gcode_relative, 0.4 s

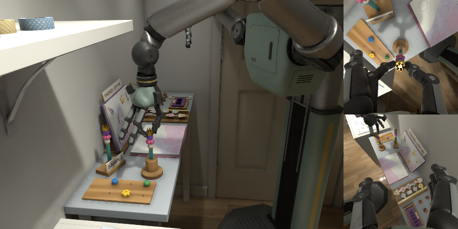R 414 -234 372, 53 43 -73, 71 -69 11, 126, tips 0 -75 145, 23 74 147, 0 74 147, -23 74 147. L 579 146 156, 0 1 -100, -87 -49 0, 16, tips 0 17 144, 23 -87 141, 0 -17 147, -23 -85 142. Camera 677 929 519, -20 -91 -37, -98 22 -2

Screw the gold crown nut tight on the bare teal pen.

T1 G91 G1 X0.3 Y-0.4 Z-0.2
T2 G91 G1 X-12.9 Y2.7 Z39.4 A0.0 B0.0 C0.0 S20.7
T2 M100 (thumb) 0.0 3.7 0.4
T2 M100 (middle) 0.0 -4.3 -0.6
